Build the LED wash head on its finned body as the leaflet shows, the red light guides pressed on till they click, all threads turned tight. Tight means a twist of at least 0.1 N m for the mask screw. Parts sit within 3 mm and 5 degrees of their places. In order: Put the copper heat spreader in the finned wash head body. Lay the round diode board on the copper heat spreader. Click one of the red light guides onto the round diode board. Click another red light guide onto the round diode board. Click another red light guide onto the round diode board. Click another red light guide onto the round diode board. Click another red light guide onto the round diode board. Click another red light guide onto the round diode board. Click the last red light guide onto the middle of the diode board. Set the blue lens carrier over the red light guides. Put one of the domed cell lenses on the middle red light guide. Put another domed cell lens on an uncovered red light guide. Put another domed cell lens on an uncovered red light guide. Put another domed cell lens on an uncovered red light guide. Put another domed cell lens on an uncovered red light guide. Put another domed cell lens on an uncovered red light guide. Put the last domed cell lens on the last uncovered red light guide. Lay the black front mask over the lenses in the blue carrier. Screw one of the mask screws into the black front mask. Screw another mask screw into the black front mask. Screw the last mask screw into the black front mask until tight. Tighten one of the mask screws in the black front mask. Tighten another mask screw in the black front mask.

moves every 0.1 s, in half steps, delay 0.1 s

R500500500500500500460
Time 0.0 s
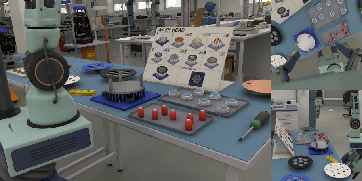C517 R511513501500600500556500417138e453444435

R506504499504500503460
R519510497507500507460
R546526490517502517460
R576544485530504528460
R597554480537508531460
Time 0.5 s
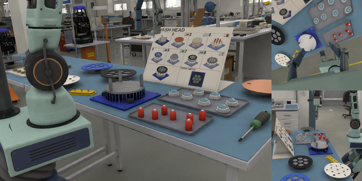C517 R518517499491599510555513417095e456445435

R603556482541510530460
R601558481543514524460
R603558480543520520500
R601556481542524517500
R605558482542528514500
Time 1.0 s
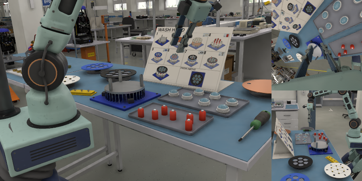C517 R546533494472583549536556426033e482453433

R607560480539532509500
R605558480535534506500
R605558482534538504500
R605558482530542503500
R605556482526544501500
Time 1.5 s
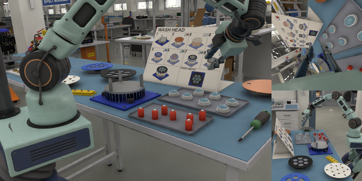C517 R575549489486557581510582443033e505469422

R609558481523546498500
R605556480519548497500
R605558480514550498500
R603558482508550499500
R603558482506552499500
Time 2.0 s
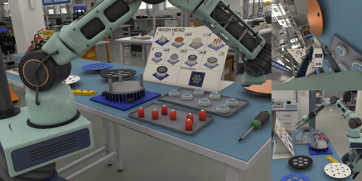C517 R605565482524541588489591460033e516484413

R580544486502542498500
R548526492500526500500
R524512500500514500500
hold
R499498504
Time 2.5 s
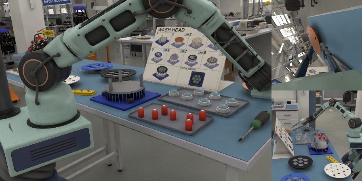C517 R621574479547539579479592467033e521491411

hold
R500500502
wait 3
R501508504
R503518509500500498500
R505528515
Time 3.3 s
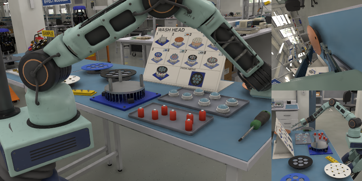C517 R621574480547539579479592467033e521492411

R509528518
R514520525
R519506530
R519502532
R519500530
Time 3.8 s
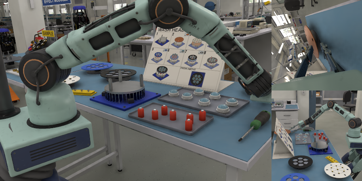C517 R624579486547538579480592467033e524498414

R514500523
R508500514
R504496503503500496500
R500492500507500495500
R498488500511500494500
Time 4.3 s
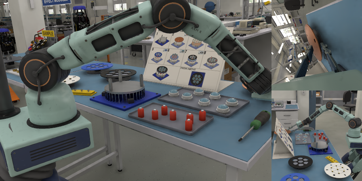C517 R627579491548538580481593468033e526501417

R500484500514500490500
R500480500516500491500
R500478500518500491500
R500484500514500492500
R500492500507500495500
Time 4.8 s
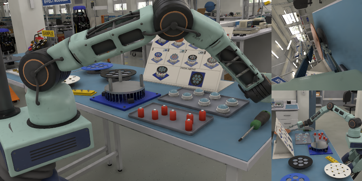C517 R627575491550523583488597480033e526505411

hold
hold
R500498500500500500466
hold
hold
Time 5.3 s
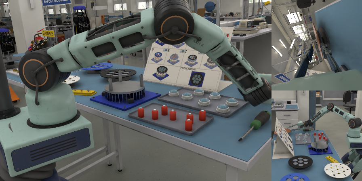C517 R627574491551519584490598483033e527506410

hold
hold
hold
hold
hold
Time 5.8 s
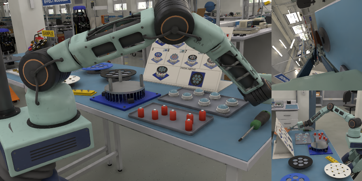C517 R627574491551519584490598483002e527506410

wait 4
R498498498
R498496498
hold
hold
hold
R498488500
R498476500
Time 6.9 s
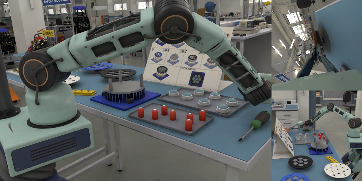C517 R627574491551519584490598483002e527505410

R496456497
R492438497502498498500
R473428493507494497500
R454434486507490497500
R441438479507486497500
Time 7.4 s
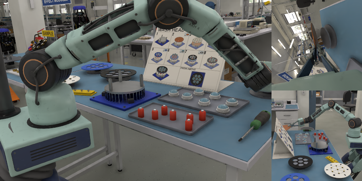C517 R624562490549521585489598482002e522495409

R432440480507484497500
R429440479506484499500
R429438479508484499500
R430440482509484497500
R430442482509484497500
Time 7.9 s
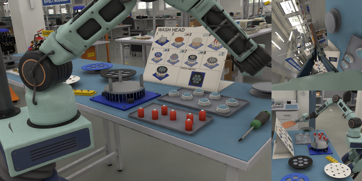C517 R606547484536520591491598482002e512480404

R428440483506484499500
R428440483506484499500
R427438487508484499500
R427438487508484499500
R429440490508482499500
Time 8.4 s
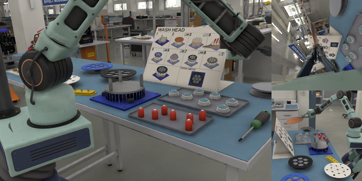C517 R586531479522518596494598483002e500468402

R428438491508482499500
R430440496508482499500
R427440499508480499500
R426440503510478502500
R430444508510480502500
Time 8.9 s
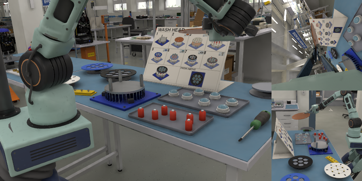C517 R566516478505516599496599485002e488459404

R429446512510480502500
R426448517510476502500
R429454524510474500500
R430460530510474502500
R428470538510474502500
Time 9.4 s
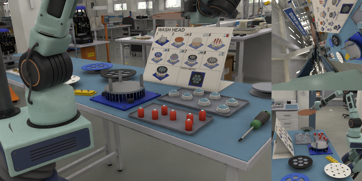C517 R546502482483511598498599488002e480454408

R432484543510472502500
R437504546510470504500
R441524546510470504500
R450540542510472504500
R455554539510474504500
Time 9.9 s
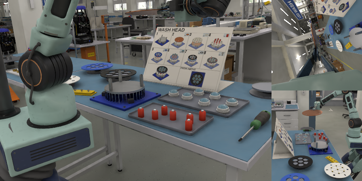C517 R528502494456506590499600492002e484455411

R462564532510478504500
R463574528508478503500
R470576521506482501500
R473580518506482503500e569560502
R475580514508482503500
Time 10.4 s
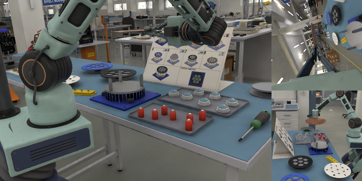C517 R517521502437502578499600497002e501466413

R476584512508484503500
R476584510506486503500
R477584506506486503500
R479584506506486503500
R483576505505488505500
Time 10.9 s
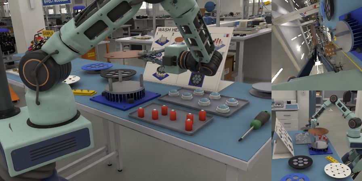C517 R510545506425499566499600501002e517484417

R485558503503490505500
R491532503504494503500
R494510499
hold
hold
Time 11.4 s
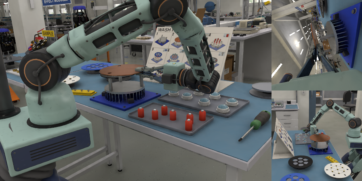C517 R507558507420498560499600502002e524495421

R500496500503500505500
hold
R500496500503500505500
R500496500503500505500
hold
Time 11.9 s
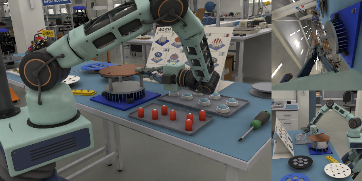C517 R507558507420497560498600502002e524495421

R500498500503500505500
R498502500
R498508500
R500512500
R500516500
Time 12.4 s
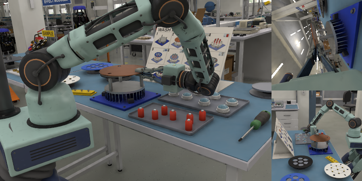C517 R507559507420496560497600503002e525497421

R500512500
R500508500
R500508500
R498512500
R498510500
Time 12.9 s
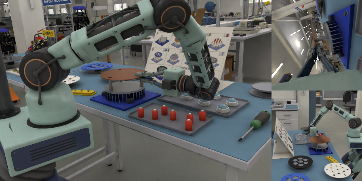C517 R507563507420496560497600503002e526500421

R500504500
hold
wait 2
R498498500
hold
hold
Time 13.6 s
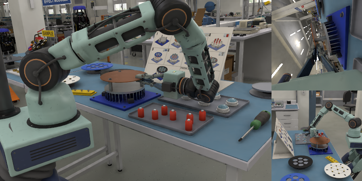C517 R507565507420496560497600503002e526501422

hold
R500502498502500502500
R500508498500500500500
R500518500497500495500
R498524500495500491500
R498518500495500493500
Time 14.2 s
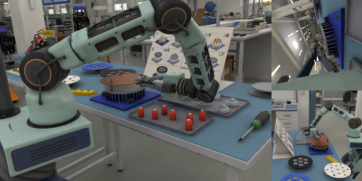C517 R507569507420502560502600499002e526501422

R500512500495500495510
R500506500498500498503
R500502498
R503504496
R510500492
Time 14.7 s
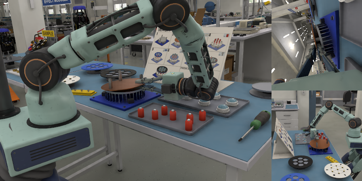C517 R507571507420507560506600496008e526499423

R517498487498500500500
R519498485498500500505
R514502488497500495500
R509510494494500491500
R502514498490500488500
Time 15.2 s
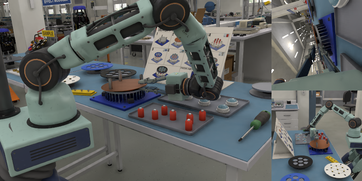C517 R511572504421511560509599494014e525499422

R502514498490500488506
R507506493494500491500
R514500488
R521496485
R521496483
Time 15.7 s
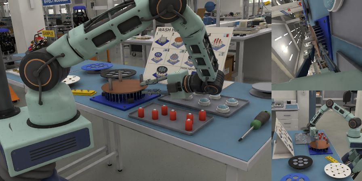C517 R513574502422520559516598488020e523494423

R517496487
R512498492
R505498495
R502500498
hold
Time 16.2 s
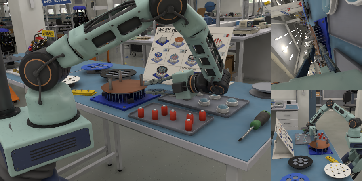C517 R516573500422520559516598488020e524495422

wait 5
R500500502
hold
hold
hold
R500482500
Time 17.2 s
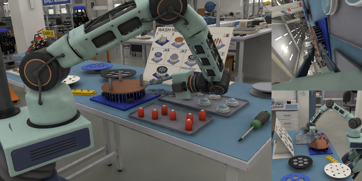C517 R516573500422520559516598488020e524495422

R500464500
R500458498
R500462498
R500474500
hold
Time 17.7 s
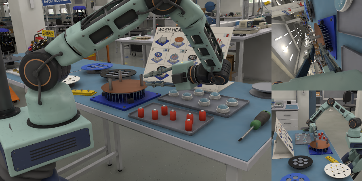C517 R516564500422521559517598488020e521489421

hold
hold
R500498500
R500488500e500488502
R500474500e502474502
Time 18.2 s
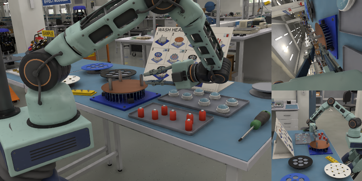C517 R516563500422520559516598488020e520489421

R500460500e502462500
R500452500e498456500
R500448500e496454499
R500456500e498460500
R500464500e502464502
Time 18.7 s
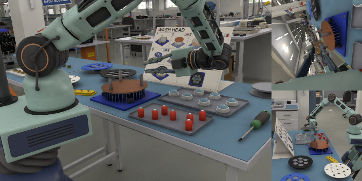C517 R516551500422520559516598488020e520478421

R500464500e502464502
R500462500e502464500
R500462500e502462500
R500460500e502460500
R500460500e502460500
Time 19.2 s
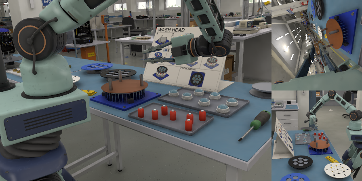C517 R516541500422520559516598488020e520467421

R500458500e500458500
R500460500e500460500
R500466500e502464500
R500478500e506476501
Re504488501
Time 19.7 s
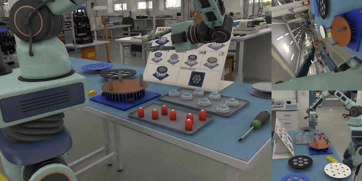C517 R516530500422520559516598488020e520456421

hold
hold
hold
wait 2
B500502501
B501506502
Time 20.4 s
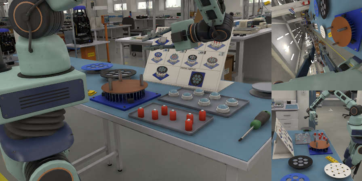C517 R517530500422520559516598488020e520455421

R500500500 B502510503
B502514505
B502517506
B503521507
B504524508
